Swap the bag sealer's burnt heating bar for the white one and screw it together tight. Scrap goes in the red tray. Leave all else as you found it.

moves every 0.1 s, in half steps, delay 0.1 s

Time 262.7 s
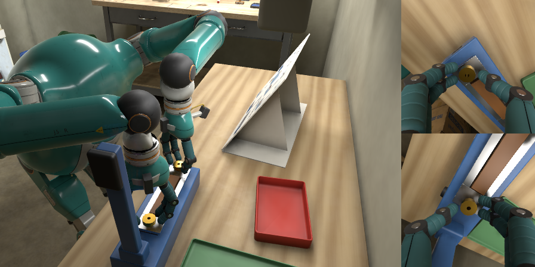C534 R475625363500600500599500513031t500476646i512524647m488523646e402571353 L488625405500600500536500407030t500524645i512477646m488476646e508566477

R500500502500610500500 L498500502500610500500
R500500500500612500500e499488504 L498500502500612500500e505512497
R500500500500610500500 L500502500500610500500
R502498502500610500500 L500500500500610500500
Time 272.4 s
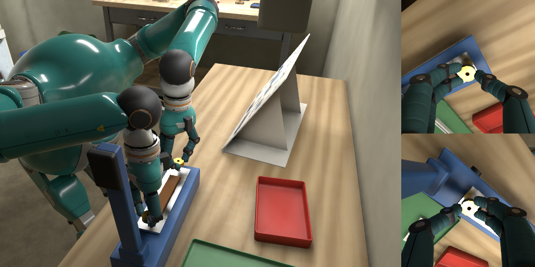C534 R476621363500600500455500589016t500483645i512516646m488516647e403574352 L488622405500600500576500565016t500518645i512483647m488486646e501553479

R530466512500520500500i500493498 L504466521t500491496i500511496m500504498
R556478524500538500500 L509476537
R581492533500556500500e577484530 L514490552
R594502538500564502500 L518500561
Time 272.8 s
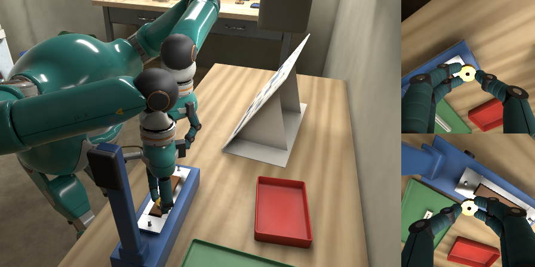C534 R487616367500600500481500598016t500483645i512516646m488516647e415571356 L490617413500600500576500565017t500518645i512483647m488486645e504549487

R598506541500566500500m500490496 L520508563
R586520536498560500500t500513495i500491497m500488496 L515518556
R568532526498548500500t500514494i500490496m500487495 L511530545
R542550515500528500500t500515494i500489496 L507550526e515508515
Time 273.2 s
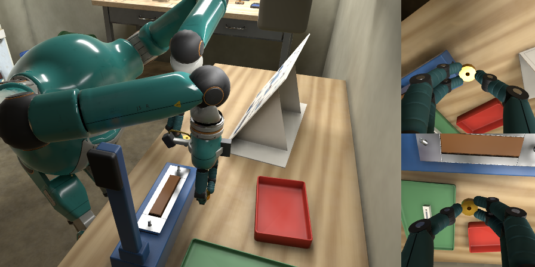C534 R505619374499600500521500598016t500483645i512516646m488516647e430572364 L493620424500600499576500565017t500518645i512483647m488486645e509548496

R519566506500514498500t500513495i500491497m500489496 L504566511
R504572501t500511496i500493498m500490496 L502572502
R500570500t500510497e498526489 L500570500
R500558500 L500558500
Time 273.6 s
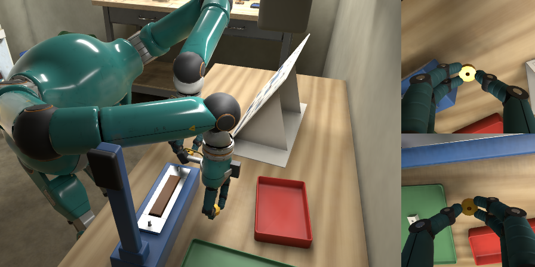C534 R509633376500600500531500595016t500483645i512516646m488516647e435578365 L494634427500600500576500565017t500518645i512483647m488486645e512552497

R500544500 L500544500t500490496m500505498
R498530500t500511496m500491497 L500530500t500490497
R500518500t500508497i500495498m500493498 L500518500t500493498i500508497m500503499
R500506500t500503499i500498499m500498499 L500508500t500498499i500503499m500501500
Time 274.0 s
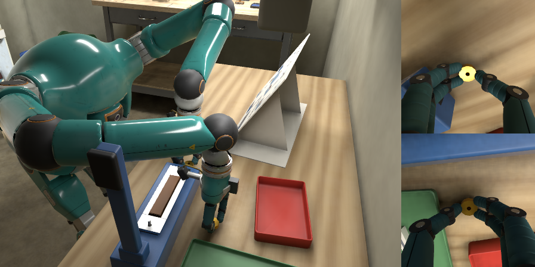C534 R509642376500600500531500595017t500482645i512516646m488516647e435582364 L494643427500600500576500565017t500518645i512483646m488486645e514556494

R500502500500502500500t500499500i500501500m500501500 L500502500500502500500t500501500i500499500m500499500
Rt500498500i500502500m500502500 Lt500502500i500498500m500498500
R500500500500502500500t500497500i500503500m500503500 L500498500500502500500t500503500i500496500m500496500
R500492500500502500500t500496500i500504500m500504500 L500490500500504500500t500504500i500496500m500495500
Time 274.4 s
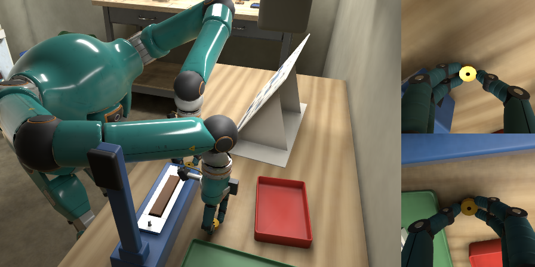C534 R509643376500600500532500595020t500480646i512518646m488518647e435582364 L494643427500600500577500564021t500521645i512481647m488484645e514557494

R500476500500502500500t500492500i500508500m500509500 L500476500t500506500i500493500m500492501
R500450500500502500500t500494500m500507500 L500450500m500493501
R500428502 L500428502m500494501
R500416502e501458515 L498416502
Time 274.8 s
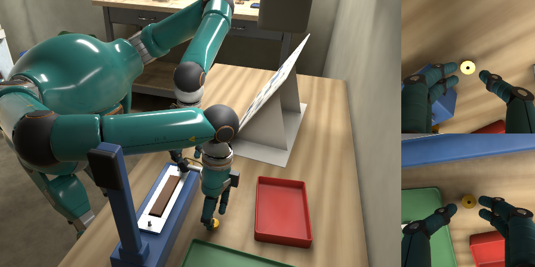C534 R509633376500600500533500594035t500473646i512525646m488526647e435578365 L494633427500600500578500563034t500527645i512474647m488476646e512553497

R500416500 L500418502
R500436500 L500436500
R500460500 L500460500
R500482500 L500480498
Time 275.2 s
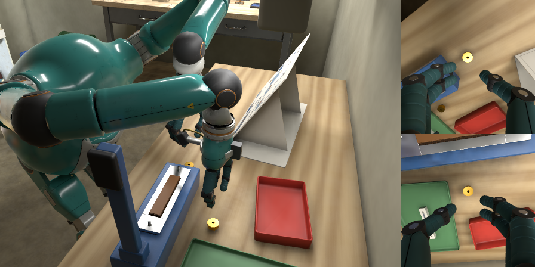C534 R509619376500600500533500594036t500473646i512526646m488526647e436572367 L494619427500600500578500563036t500527645i512474647m488475647e510548499

R500494500
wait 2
Lt500503501i500498501m500497501
Lt500514504i500486503m500486503
Lt500530504i500472503m500472503
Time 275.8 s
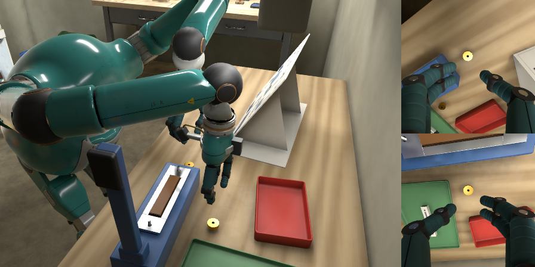C534 R509618376500600500534500594036t500473646i512526646m488526647e436571368 L494618427500600500578500563036t500527645i512474647m488474647e510548499

Lt500537501i500459500m500459500
Lt500533497i500468498
Li500477496m500477496
Lt500512497
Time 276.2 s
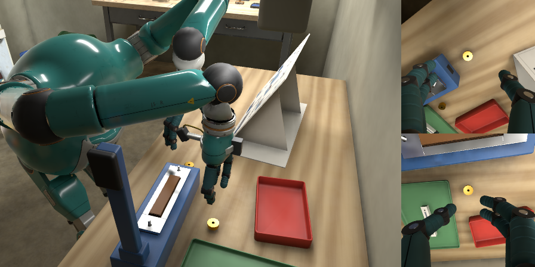C534 R509618376500600500534500594036t500473646i512526646m488526647e436571368 L494618427500600500578500563117t500567648i512433649m488434649e510548499

hold
Lt500503499
hold
R501500494500498500500 L497500493500506500500t500491500i500508500m500508500
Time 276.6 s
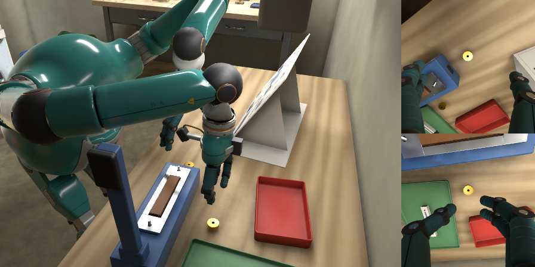C534 R509618376500600500534500594036t500473646i512526646m488526647e436572368 L494618427500600500578500563126t500575646i512426647m488427647e510548499

R501500486500494500500 L493498482500514500500t500488500i500512500m500512500
R502502470500488500500 L490498461500528500500t500488500i500511500m500511500
R504504452500482500500 L484496438500546500500t500491499i500510499m500511499
R506504440500478500500 L480494420500558500500t500493500i500511500m500511500
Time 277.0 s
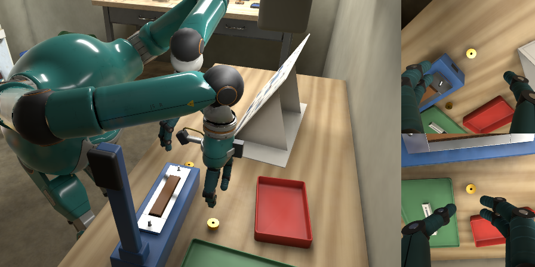C534 R509618371500600500527500596036t500473646i512526646m488526647e436573367 L492618421500600500587500550107t500563646i512438647m488439647e508550491

R508504434500474500500 L478494412500564500500t500494500i500511500m500511500
R507504438500476500500 L481496414500566500500t500494500i500512500m500512500
R505504448500480500500 L488498420500562500500t500494499i500511497m500512496
R503502464498486500500 L489500426500552500500t500493500i500511493m500512492
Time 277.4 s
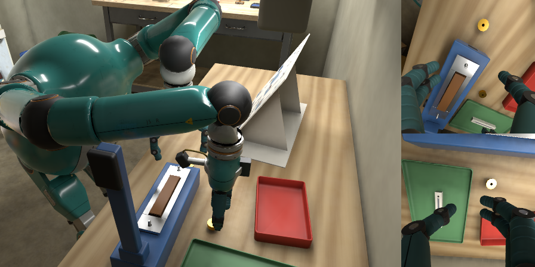C534 R511619357500600501510499600036t500473646i512526646m488526647e439575369 L488617402500600500600500504086t500555646i512452647m488452647e500558474

R502502482498492500500 L484502429500540500500t500492500i500512487m500513485
R501500494 L477506436498528500500t500491497i500512486m500511487
R500500498 L474514448498518500500t500491494i500511491m500510492
L479516463498510500500t500491491i500511496m500509497
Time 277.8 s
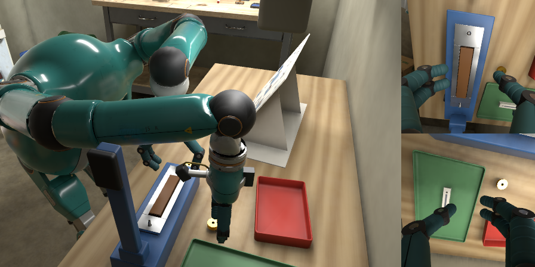C534 R511619353500600500504500600036t500473646i512526646m488526647e440576370 L484618387500600500597500476060t500545644i512468633m488469632e488566461

R500500500 L488516481t500488487i500503499m500504499
L497510493t500489489i500505499m500504499
L500506498t500491493m500502500
Lt500494498m500502500
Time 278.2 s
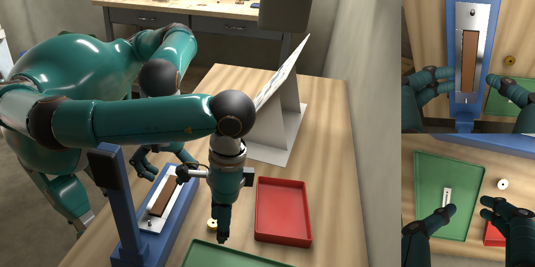C534 R511619353500600500504500600036t500473646i512526646m488526647e440576369 L481621383500600500596500473039t500531630i512474631m488475630e486568458

Lt500495500
Lt500504503i500502499m500502499
L500506500t500498500i500501500m500501500
L498520502500502500500
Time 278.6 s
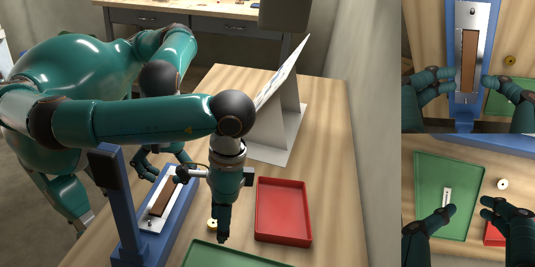C534 R511619353500600500505500600036t500473646i512526646m488526647e440576369 L481621383500600500596500473033t500527630i512477630m488476630e486568458

L498534502i500499501m500500501
L498544500t500498499
L498540500500502500500
L498528500
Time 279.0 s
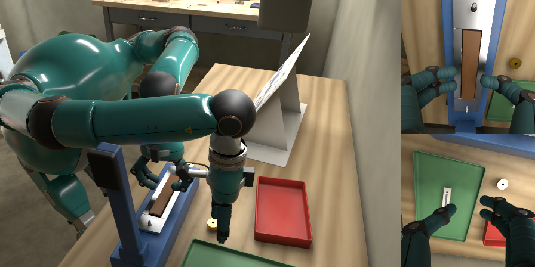C534 R511619353500600500505500600036t500473646i512526646m488526647e440576369 L481629384500600500596500472031t500525629i512477631m488477631e488571458

L500512500t500495500i500505500m500505500
L500504500500498500500
Li500505500m500505500
L500500500500500500500t500502500i500505500m500505500
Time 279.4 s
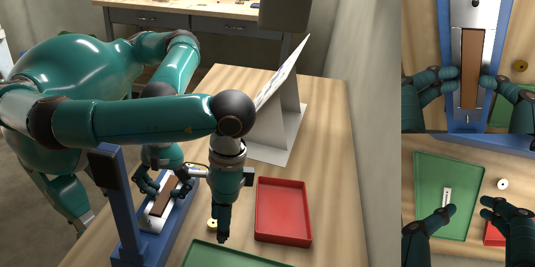C534 R511619353500600500505500600036t500473646i512526646m488526647e440576369 L481631384500600500596500473024t500521629i512480631m488481631e489572458

Li500505500m500505500
Li500505500m500505500
Li500506500m500500499
Li500506500
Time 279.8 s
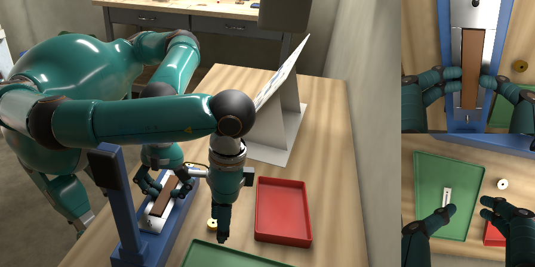C534 R511619353500600500505500600036t500473646i512526646m488526647e440576369 L481631384500600500596500472022t500524630i512485631m488485631e489572458

Lt500496499i500502499m500502499
L502500500t500494499i500502498m500504499
L502498500m500505499
L500498500i500504498
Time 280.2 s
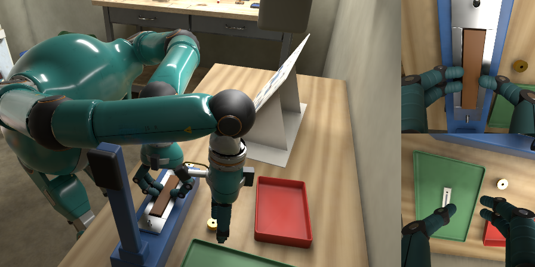C534 R511619354500600500505500600036t500473646i512526646m488526647e440576369 L481631384500600500596500472019t500522629i512486631m488486630e489572458

L500496500
L500490500t500496498
L500484500m500504498
L500480500t500495497
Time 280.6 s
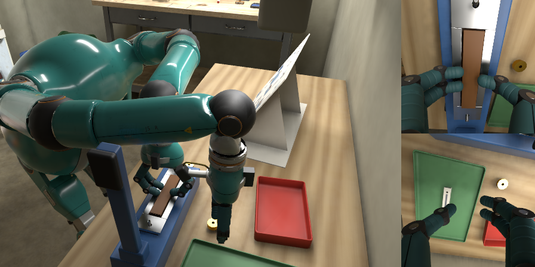C534 R511619353500600500505500600036t500473646i512526646m488526647e440576369 L481630384500600500596500472018t500522630i512486631m488486631e488571458

L500472500t500493497i500505498m500506498
L500466500
L500462500t500492496i500506497m500507497
L500460500
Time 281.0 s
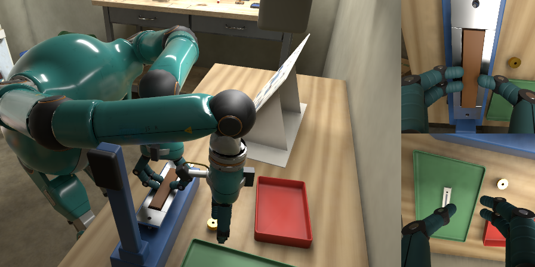C534 R511619353500600500505500600036t500473646i512526646m488526647e440576369 L481623384500600500596500472018t500522631i512486631m488486631e486569458

L498468502t500491495i500507497m500508496
hold
L500496500t500490494m500509495
hold
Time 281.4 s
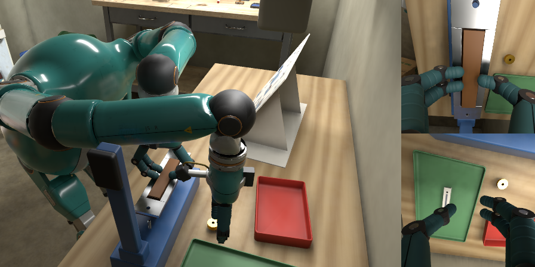C534 R511619353500600500505500600036t500473646i512526646m488526647e440576369 L481618384500600500596500472018t500522631i512486631m488486631e485567458

hold
R497498505500510500500t500501499m500499499 L498500512500506500500
R493498513500522500500t500506499i500497500m500495499e485490493 L495500525500512500500
R487496524500538500500t500503500m500496500e476484487 L491498545500520500500e542468542
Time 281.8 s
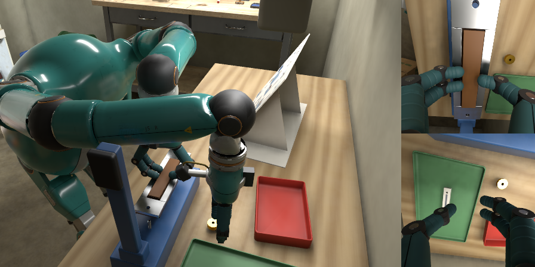C534 R511619354500600500510500599035t500474645i512526646m488526646e439575369 L480619385500600500595500469018t500522631i512486632m488486631e488566461

R479494532500552500500t500503500m500498500 L485498564500526500500e552460556
R476492536500564500500t500509497i500493498m500493498 L482498576500530500500
R475492540500568500500t500502500i500499500m500499500 L481500580500534500500
R475492540500568500500t500506498i500495499m500495499 L481500582500534500500
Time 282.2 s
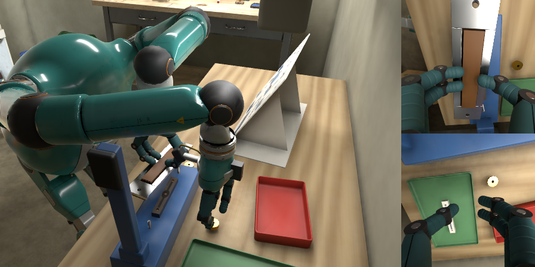C534 R506618361500600500549500587023t500481644i512521645m488520645e432572365 L477619400500600500587499451018t500522631i512486632m488486631e500558474

R475492540502570500500t500495502i500502501m500503501 L481500582502534500500
R473494541502570500500i500501501m500502501e477480493 L482500576502532500500
R469494541500570502500 L485500570502530500500
R457494538500570502500 L489500553502522500500
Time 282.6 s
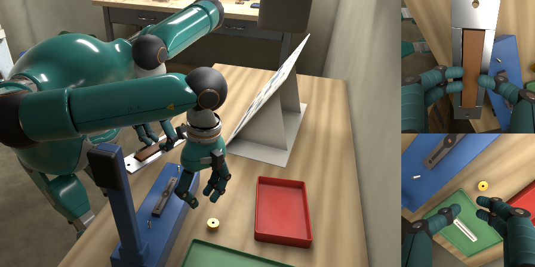C534 R500617370500600500586500551026t500478645i512521646m488521646e426568363 L473619417501600500572499430018t500522631i512486632m488486631e508555486

R447496538502570500500 L491498533502514500500
R439498538502570500500 L495500515
R437500538500568500500e450484485 L499500504500502500500
R450504533500558500500e461484492
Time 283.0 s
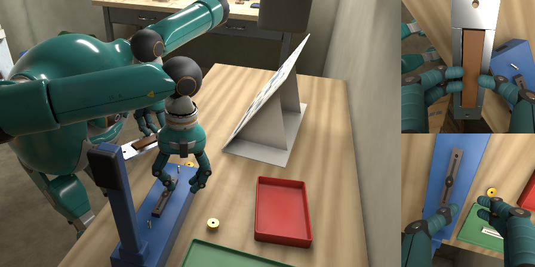C534 R488616379500600500600500501028t500477646i512522646m488522647e415565359 L471619424500600500565500424018t500522630i512486632m488486631e509555488

R468510528502544500500
R484514517502526502500
R494514507502512500500
hold
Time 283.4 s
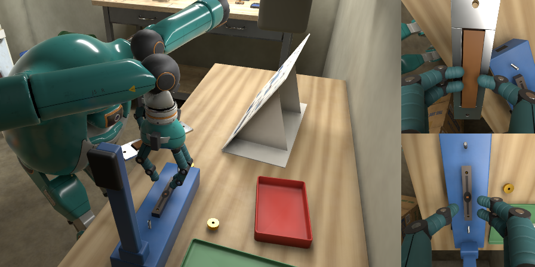C534 R482618384500600500596500473028t500477646i512522646m488522647e412564358 L472619424500600500565500424018t500522630i512486632m488486631e509555488

R500502500
Lt500489494i500507498m500510494
L500498500
R500502500
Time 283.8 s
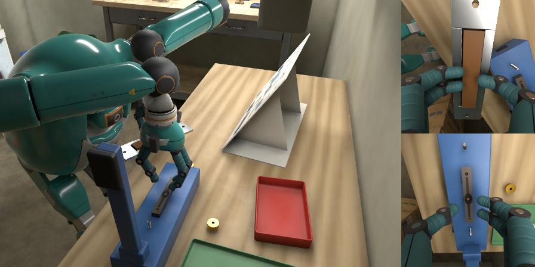C534 R482619384500600500596500472028t500477646i512522646m488522647e412565358 L472619424500600500565500424018t500522631i512486632m488486631e509555488

R500512500
R500526500
R500536500
R500540500500498500500t500504500i500496500m500496500
